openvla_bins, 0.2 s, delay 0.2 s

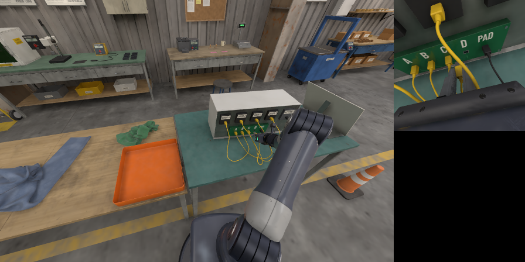R 419 26 919, -10 -16 98, 99 -10 9, 15. Base. Head 0 45. Camera 760, 0 -71 -70

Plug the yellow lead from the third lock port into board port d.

135 130 135 128 128 128 1 128 128 128 128 128
